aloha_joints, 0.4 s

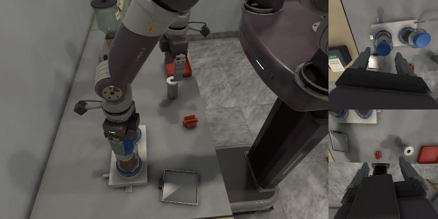R joints -24 18 29 110 -2 19 15, 378 -49 274, 7 2 -100, 20 -98 0, 88. L joints 0 47 17 80 4 30 160, 543 180 221, 9 -4 -99, -29 -96 1, 70. Torso joints 857. Base. Camera 431 506 709, -1 -65 -76, -100 8 -5
[-0.002, 0.822, 0.302, 1.399, 0.071, 0.523, 2.788, 0.74, -0.424, 0.319, 0.509, 1.911, -0.042, 0.325, 0.259, 0.94, 0.857, 0.000, 0.000, 0.000]

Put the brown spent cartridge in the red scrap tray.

[-0.001, 0.819, 0.313, 1.408, 0.078, 0.494, 2.779, 0.74, -0.424, 0.319, 0.508, 1.911, -0.042, 0.326, 0.259, 0.94, 0.857, 0.000, 0.000, 0.000]
